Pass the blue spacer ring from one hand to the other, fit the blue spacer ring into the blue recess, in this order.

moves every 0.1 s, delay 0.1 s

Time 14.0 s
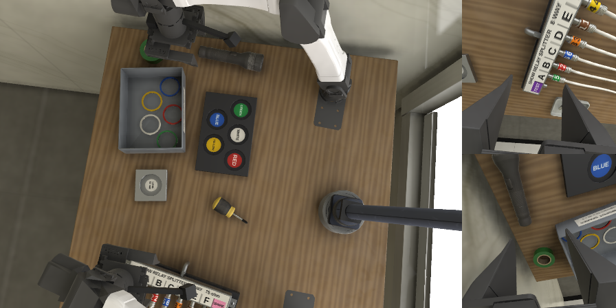C581 R481713345503600499481500402075 L459710217502600500481500402075

hold
R499500499500498500500
R497501498501495499493
R494501498502490499500
R490502496502485499495
R489503495502482498500
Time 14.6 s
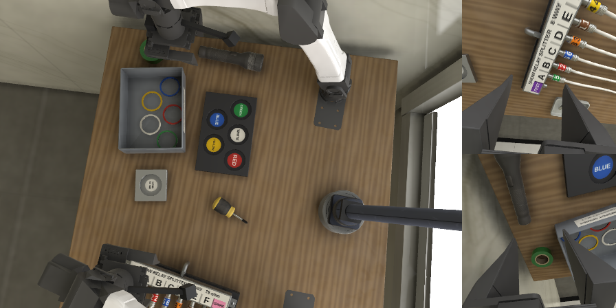C581 R480713344504600501490501400063 L459710217502600500481500402075

R488503495503480498495
R489503496503479498500
R489503496503479498495
R488503496503479497500
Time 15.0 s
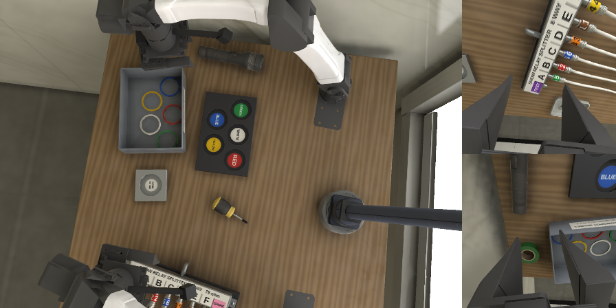C581 R475714342505600505517504402053 L459710217502600500481500402075

R488503495503479497495
R488503494503479498500
R488504494503479498495
R487504494503479498500
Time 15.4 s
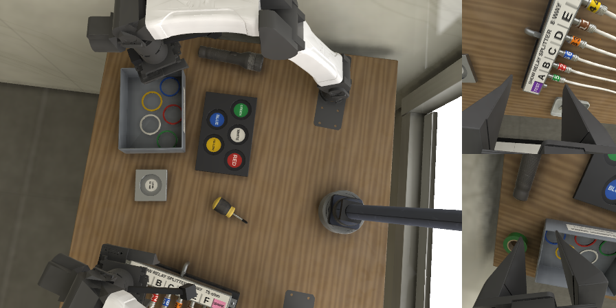C581 R470715340505599511544507411043 L459710217502600500481500402075

R486504495504479498494
R487503495504479498500
R487503494503478498495
R487503494503479498500
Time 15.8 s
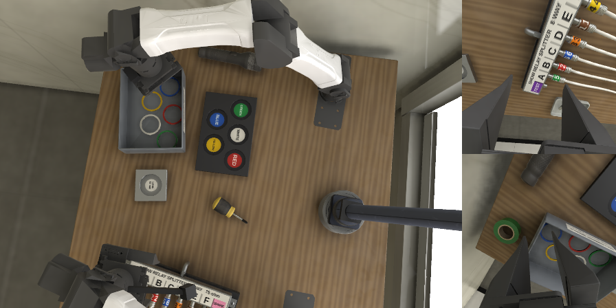C581 R465716338503599516568510427032 L459710217502600500481500402075

R486503494503479499495
R487504494503479498500
R488505494503479498495
R488506494504479497500
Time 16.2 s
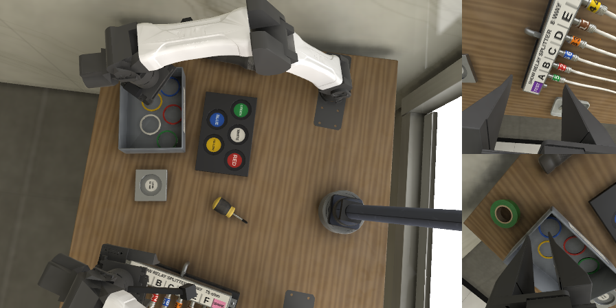C581 R461716336500598520586510450022 L459710217502600500481500402075

R488506494504479497496
R489509495503480497500
R491513496502483496500
R493520497501488495500
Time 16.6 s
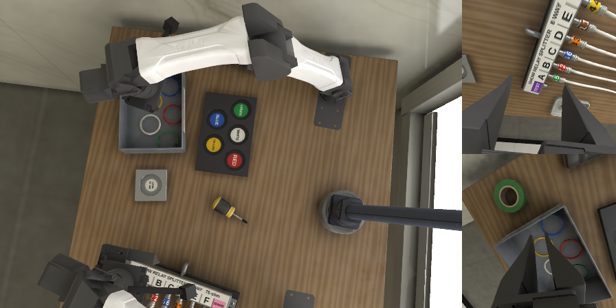C581 R456719333497597524596509475018 L459710217502600500481500402075

R495525498500494494500
R498526499500498494500
R500522499500499494500
R500513500
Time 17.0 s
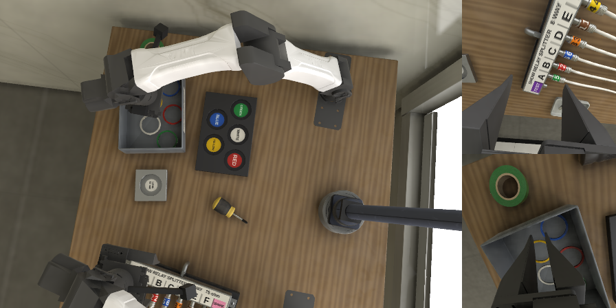C581 R455727333504597524598501482018 L459710217502600500481500402075

R499506499
hold
hold
hold
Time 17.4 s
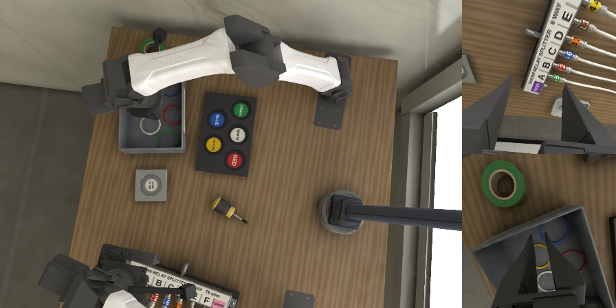C581 R455729333505597525598500483018 L459710217502600500481500402075

R500505499
R500508498499500501500
R501512499
R502517498500500501500
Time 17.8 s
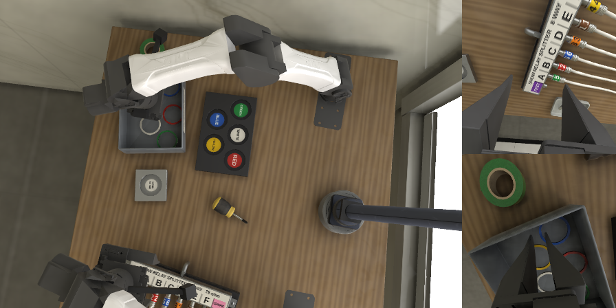C581 R455732332504597524599500483018 L459710217502600500481500402075

R501517499
R501516499500500500500
R500511500
R500508500
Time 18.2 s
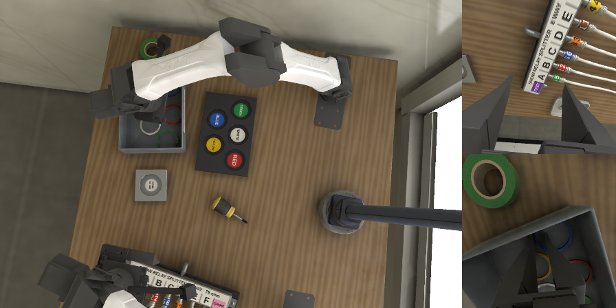C581 R456737333504597524598500483018 L459710217502600500481500402075

R500508498500500500482
hold
hold
hold
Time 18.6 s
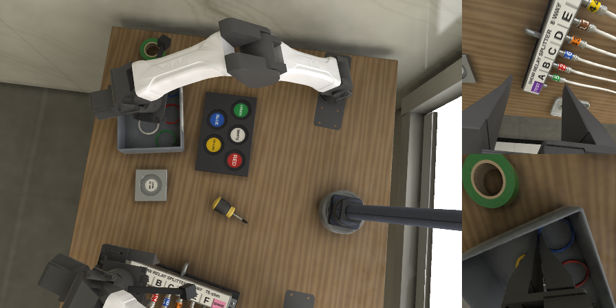C581 R456737332504597525599500483003 L459710217502600500481500402075

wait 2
R498500498500500501500 L503500507499500502500
R497490497500500502500 L507499516498499503496
R497479496500500504500 L512499528497498506500
R497468494500500506500 L516499538497497509494
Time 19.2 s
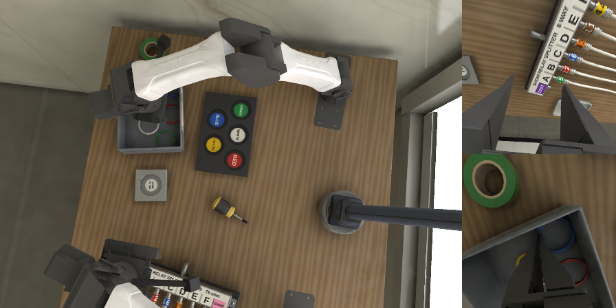C581 R456735332504597525599501483003 L462710223498600497482497402071

R498457492499500507500 L522499544499496512500
R500452491497501507500 L527498544501495514495
R506459487494503506500 L535499540503495514500
R514469481492505503500 L541499536505495514494
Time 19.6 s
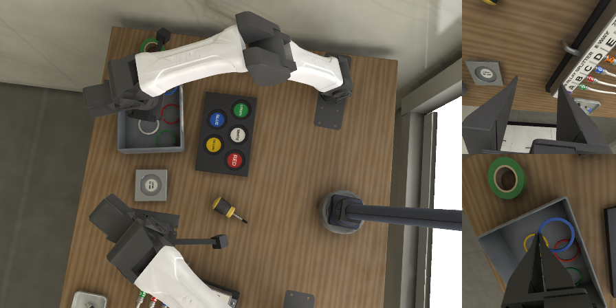C581 R456719328496598521598508481003 L472710240481598497489495401061

R520481475490506500500 L544500530508495513500
R523487471488506498500 L542499525511495512495
R524489469486507498500 L537498520514496510500
R524488468486507498500 L529495517517497508495
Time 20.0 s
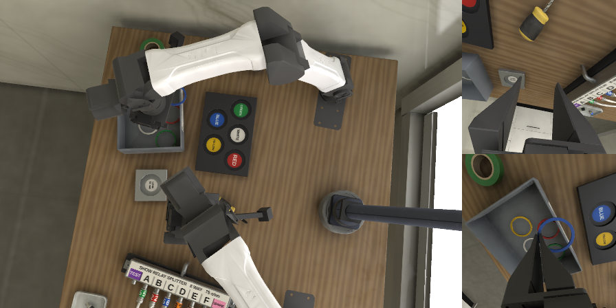C581 R464714318499600506596503472003 L488710251466594509495508400050

R522488467486507498500 L521490515519499506500
R521488467486507499500 L513486514519500505495
R521489467487507499500 L507484515519500505500
R523489467487507498500 L503482516519500505495
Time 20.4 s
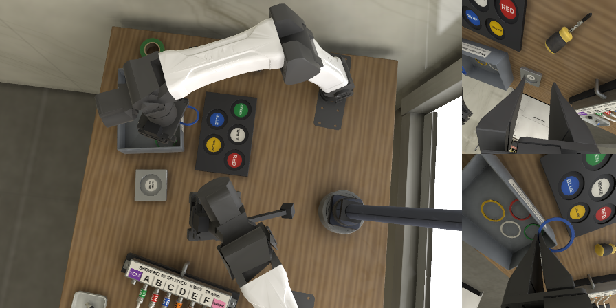C581 R472710305501599487593495463003 L494706258459585532494533406040

R522489467486507498500 L502480517519501505500
R523488468486507498500 L502478517520501505495
R522487469486507499500 L503477516520501505500
R521487469487507499500 L505476515520501505495
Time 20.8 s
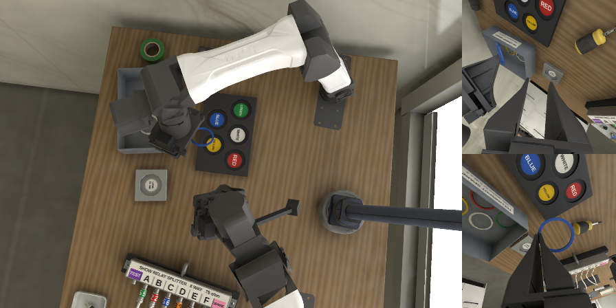C581 R481706292502595469589484457003 L495698264454571553490556418030

R520488470487507499500 L507477513519500505500
R518489472488506498500 L508478510517500505500
R514492479491505499500 L507483507513500503500
R509494486494503499500 L505488505509500502500
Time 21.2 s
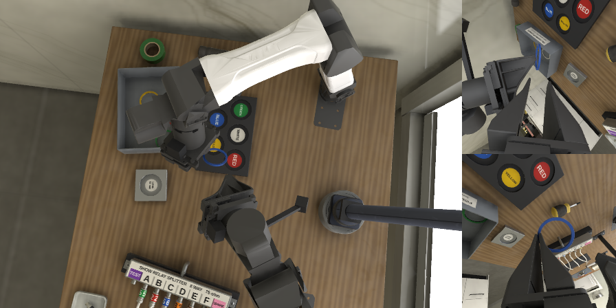C581 R488702282501589455584475452003 L497689268450554568486572432025

R505497492496501500500 L503494502
L502497501502500501500
hold
R501498499
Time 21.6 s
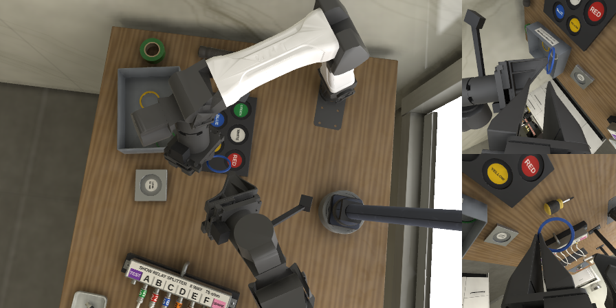C581 R489702280501588452584474452003 L498688269450551570485575435025

L500501500
L498507501
L497513503500499499500
L496520506501499498500
L494524508502499498500
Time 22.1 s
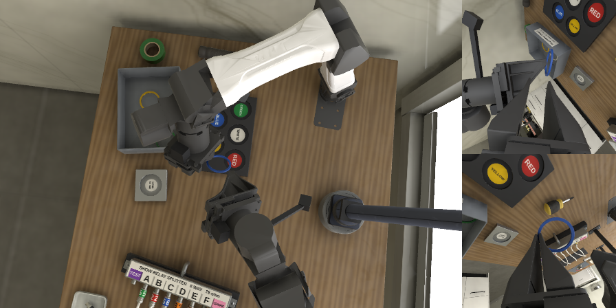C581 R489702280501588452584474452003 L497691270450551570486575435025

L494523508
L494516509501500499500
L495507509501500500500
L495502507501500501500
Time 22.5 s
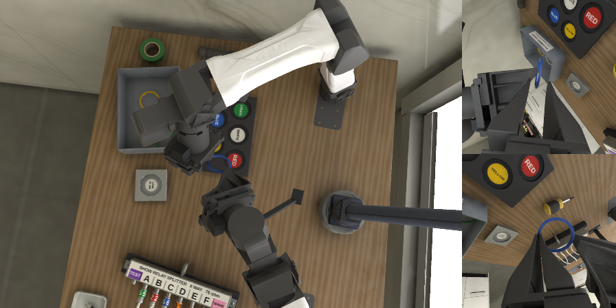C581 R489702280501588452584474452003 L495698273450550570488576437025

hold
L499500502
hold
hold
L499499502501500500475
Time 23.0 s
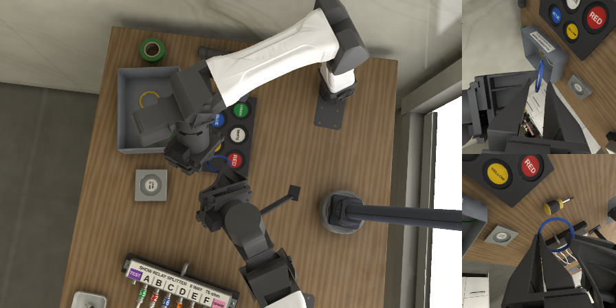C581 R489702280501588452584474452003 L494698274450550571487576437025

hold
hold
hold
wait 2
R501497499499500500510
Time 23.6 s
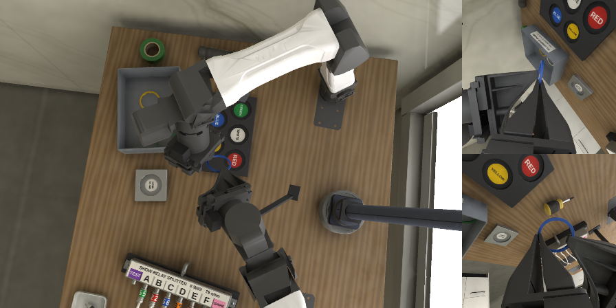C581 R489702280501588452584474452003 L494698274450550571487577437003

hold
hold
hold
R500497499499500501505
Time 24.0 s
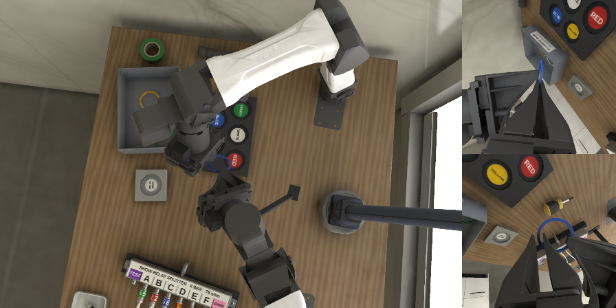C581 R489702280501588452584473452013 L494698274450550571487577437003

hold
R500496500
R500492504
R500489510499501502500
R499489519499502503500
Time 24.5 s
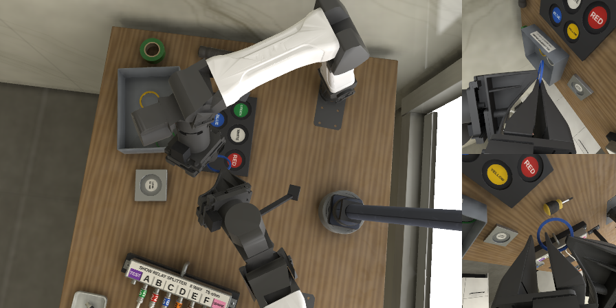C581 R489701281501588452584473452018 L494698274450550571487577437003

R498491530498504504500 L499501504501501499500
R498494540496505505500 L499505510502501497500
R497497548495507506500 L499512519504501493500
R495498552495507508500 L498519529507501489500
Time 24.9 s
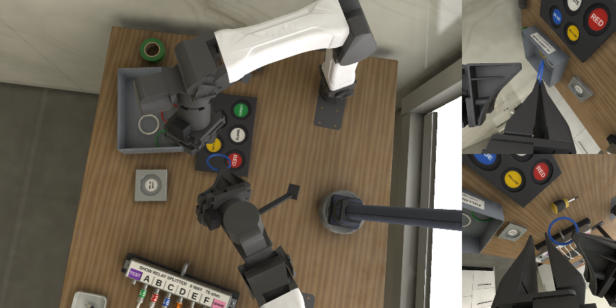C581 R488698294493586450582477448018 L494700277452550572489578438003

R494499553495507508500 L498524538509501487500
R494499554495507508500 L497526544510501485500
R496499550495507507500 L496527545511502485500
R498498540496506506500 L499528543510503486500
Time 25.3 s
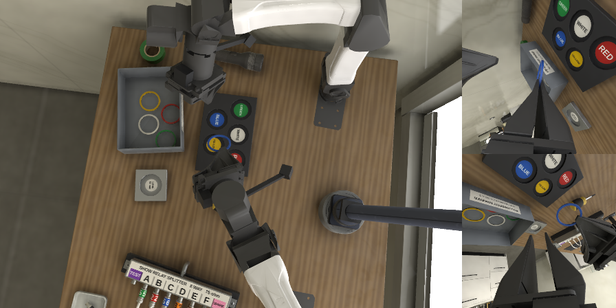C581 R485698316479581446578481441018 L493710291462549578503585448003

R499497527497504504500 L501527535507503488500
R500498515498503502500 L499524524505501491500
L499519514503500494500
L500515505500500497500
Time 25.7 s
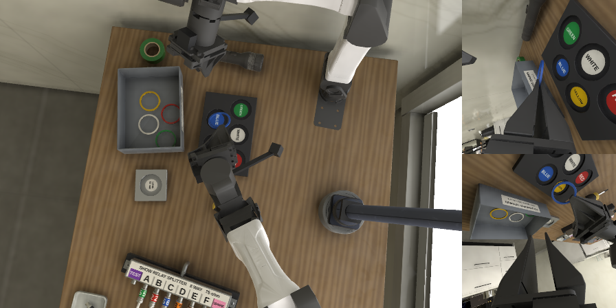C581 R484698325472578445576483437018 L494720304471547584514589456003

L501509501
L501504501
hold
R502499500
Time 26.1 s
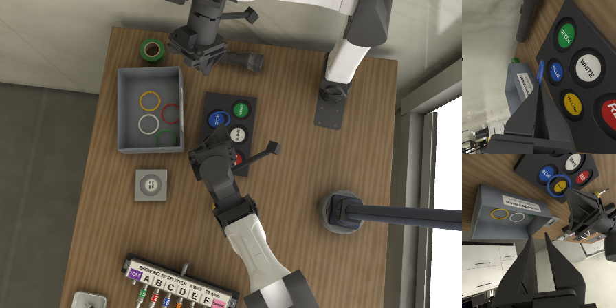C581 R484698326472579445576483437018 L494722304471547583516588456003

hold
L500505500
L498508500500500499500
L498512502501499499500
L496515503501499498500
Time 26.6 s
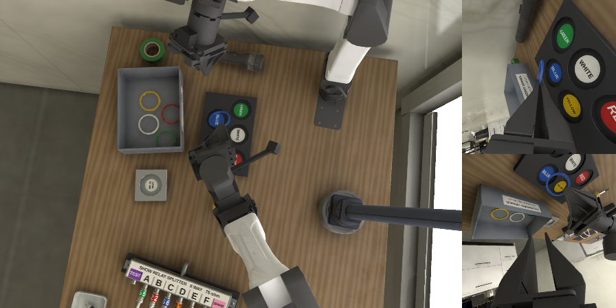C581 R484698326472579445576483437018 L493725304471547584516588456003

L496517504501499498500
L496516503
L497511503
L499506502
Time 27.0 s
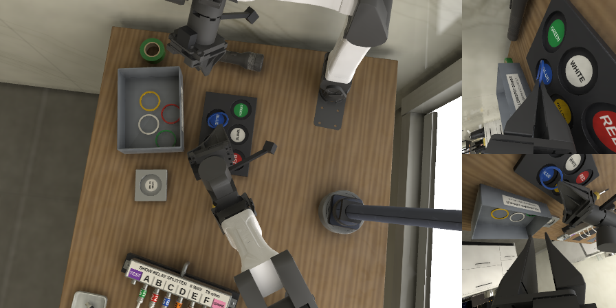C581 R484698326472579445576483437018 L492730306471547584518588457003

L499504501
hold
hold
L499502502
L498501504500500500500
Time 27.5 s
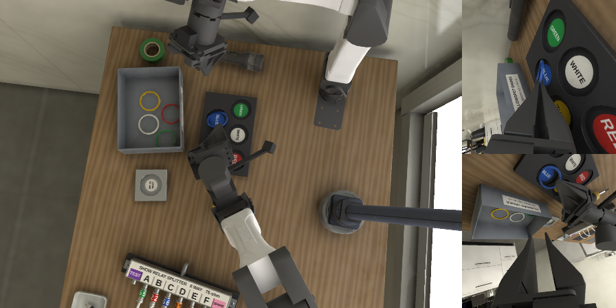C581 R484698326472579445576483437018 L492731306471546584518589457003

L496502504
L495503503
L498503504500500499500
L497503503
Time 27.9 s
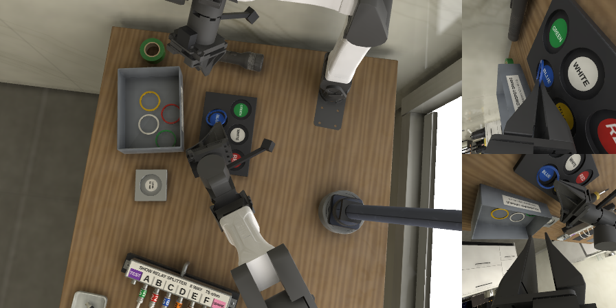C581 R484698326472579445576483437018 L491731307472546584518589458003

L497503502500499500500
hold
hold
L497503500499499500511
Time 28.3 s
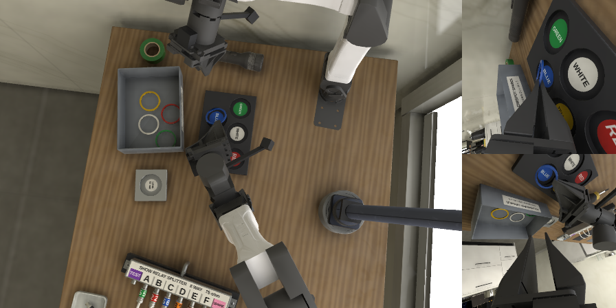C581 R484698326472579445576483437018 L491731308472545585518589458003

hold
hold
hold
hold
